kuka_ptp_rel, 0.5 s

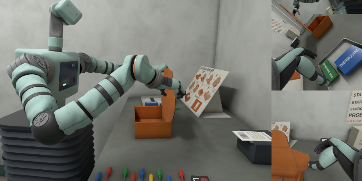R joints 47 49 -12 102 86 -77 81, 592 -182 216, 11 73 -68, 99 -12 3, 35, tips 13 15 104, 17 63 105, 3 63 105. L joints 61 56 -33 51 136 -106 -45, 583 366 74, 0 0 -100, -19 98 -1, 79, tips 13 6 104, 18 -85 105, 4 -86 105. Torso joints 236. Base. Camera 537 -852 368, -12 97 -20, 99 12 0

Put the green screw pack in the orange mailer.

R: PTP_REL {A1 0.04, A2 -0.03, A3 -0.02, A4 -0.07, A5 -0.01, A6 0.00, A7 -0.03}
R: GRIP(35.9)
L: PTP_REL {A1 -2.00, A2 -2.57, A3 0.48, A4 -2.88, A5 -3.04, A6 2.98, A7 -4.25}
L: GRIP(79.2)
